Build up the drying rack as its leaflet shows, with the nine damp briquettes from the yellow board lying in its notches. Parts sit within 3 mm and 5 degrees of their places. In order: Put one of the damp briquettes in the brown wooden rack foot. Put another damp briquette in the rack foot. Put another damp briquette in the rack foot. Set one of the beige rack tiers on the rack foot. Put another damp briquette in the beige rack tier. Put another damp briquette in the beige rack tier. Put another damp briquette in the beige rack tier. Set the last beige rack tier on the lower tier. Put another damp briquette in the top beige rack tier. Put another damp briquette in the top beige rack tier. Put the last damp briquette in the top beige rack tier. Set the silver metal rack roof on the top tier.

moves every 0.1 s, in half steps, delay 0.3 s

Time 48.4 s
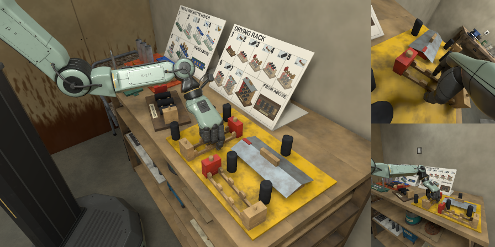C538 R508661427500600500549500413034t519520649i520594650m508552590r486549580e405594436

Rt502518496i503481496m500499496r500500496
Rt502520495i503480495
Rt502522495i503477495m500500496r500500497
Rm500500496r500500497
Rm500500496r500500497
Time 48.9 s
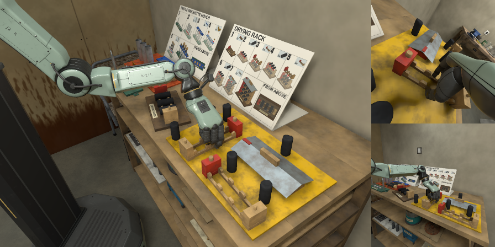C538 R508661427500600500549500413024t520526648i520587650m508552587r486549577e405594436

Rt502523495m500500496r500501497
Rm500500496r500501497
R499494502
R497472501t501522495i503479495m500501497r500501497
R497444503500496500500
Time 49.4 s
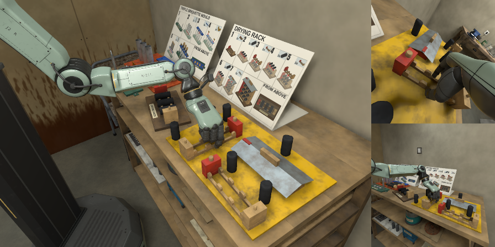C538 R508661427500600500549500413024t520526648i520587650m508552581r486549572e405594436

R492416510500488500500t501520495m500501498r500501497
R487400519500480500500i503480496m500502498r500501498
R475400531499470502500
R466408545499460502500
R455422562499452502500
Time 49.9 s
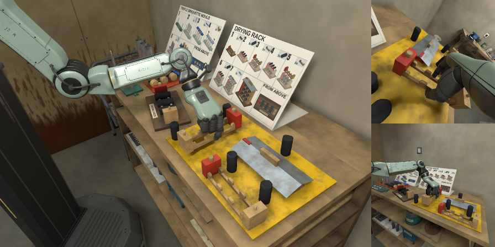C538 R506646429501600500555500416025t519526648i520587650m508553577r486551568e401596436

R442436581501446503500
R431458594501442503500
R427482599502440501500
R426502602502440501500
R426516602501440503500t502519496
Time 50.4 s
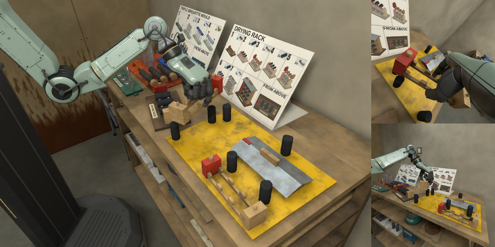C538 R494624446500600499585499447025t519527648i520588650m508555575r486551567e388601436

R428530601501442503500
R430538598502446501500
R438540586502456501500
R449540568504466501500
R462536550504476501500
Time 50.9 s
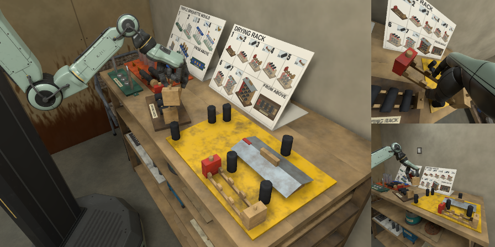C538 R474627474500600499600500500025t520526648i520588650m508555575r486551567e371605434

R475528531502484501500
R489520519502490501500
R495518507
R497514501
R500510500
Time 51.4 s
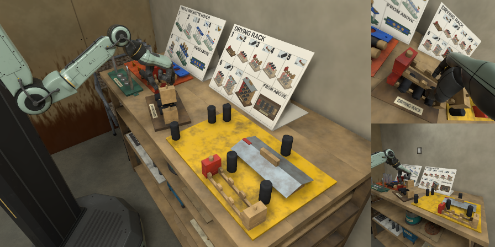C538 R463636488501600499597500525025t520526648i520587650m508555575r486551567e366605432

R500508500
hold
R500502500
hold
hold
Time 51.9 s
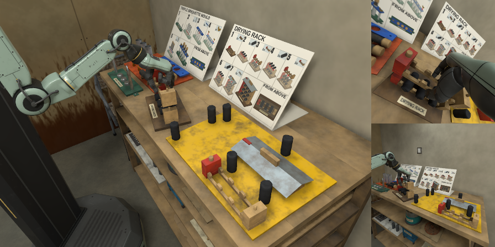C538 R463640489500600500597500526025t520526648i520587650m508555575r486551567e365606432

R500500500
R499504497500502500500
R499508497
R499508497
R501506498
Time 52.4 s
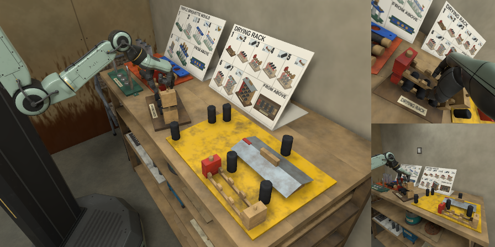C538 R463640489500600500597500525025t520526648i520587650m508555575r486551567e365606432

R500506500
R500506500
R500504500
R500502500
hold
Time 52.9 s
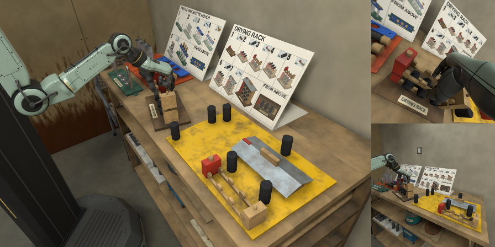C538 R463643488500600500597500525025t520526648i520587650m508555575r486551567e364606431

hold
hold
R500506500
R500510500
R500508500
R500506500t501514497i502485497
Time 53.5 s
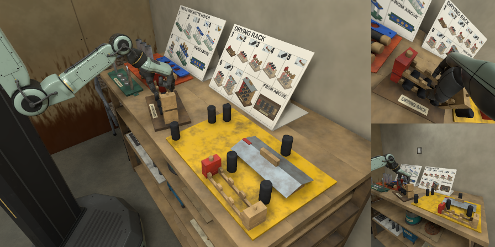C538 R463644488500600500597500525025t520526648i520587650m508555575r486551567e364606431

Rt500505499i500495499
Rt500499500i500501500
hold
Rt500499500i500501500
hold
Rt500497500i500503500
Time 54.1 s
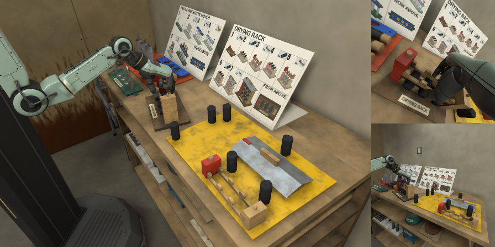C538 R463645488500600500597500525028t519524648i520589650m508555575r486551567e364606431

Rt500492500i500506500m500499504r500499503
Rt500493500i500506500m500499507r500498507
Rt500496500i500503500r500498509
Rm500500507r500498508
Ri500499500m500500507r500499505
Rm500499506r500500503
hold
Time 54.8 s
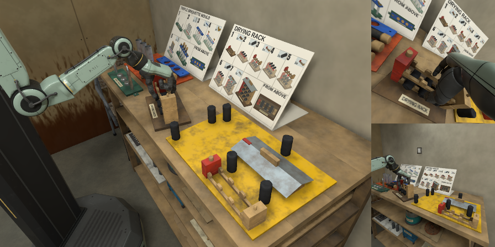C538 R463645488500600500597500525038t519517648i520596650m508553582r486549575e364606431

Rm500499502
R500496500t500502500i500498500
R501478496499500497500t500505500i500495500
R505456487495500496500i500495500
R515438461485498494500t500500501i500499500
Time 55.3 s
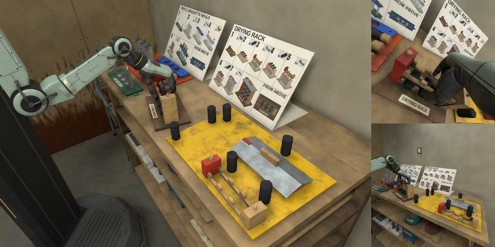C538 R463645488500600500597500525037t519518648i520595650m508552589r486549579e364606431

R525430433474498490500t500505499i500494499m500500499r500500499
R533446406464498487500t500501500i500499500m499500500r500500501
R534468385456498486500i500498500
R529490376452498486500t500499500i500501500
R521508380451498488500
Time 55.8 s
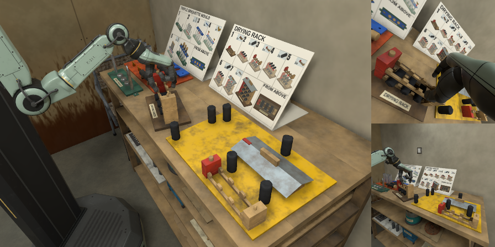C538 R468630473509598482596496527027t520524648i520588650m508552589r486549579e366605432

R514524399458498493500
R510536422465500496500
R505540453478500496500
R502536477490500498500
R499522491
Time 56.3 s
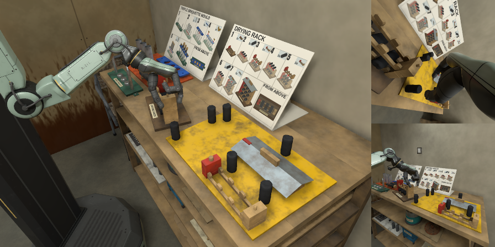C538 R474632443517583446596500529029t519523648i520589650m507552589r486549580e361606428

R499508497498500499500
hold
hold
R500518500
R500538500
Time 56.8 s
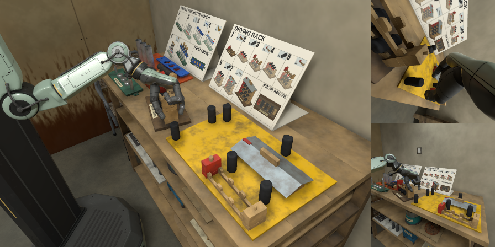C538 R474637439517580443596500529029t519523648i520589650m507552589r486549580e359606428

R500544500
R500540500
R500530500
R497518501
R497510501
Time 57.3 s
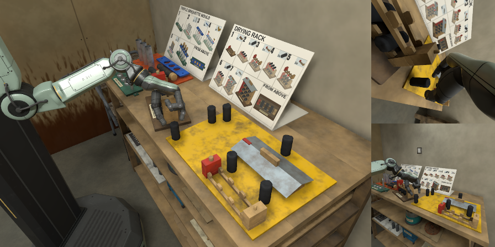C538 R474646439517580442596500529029t519523648i520589650m507552589r486549580e358606427

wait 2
Rt500501500i500499500
Rt500505500i500496500
Rt500508500i500493500
Rt500511500i501490500
Rt500510500i501489500
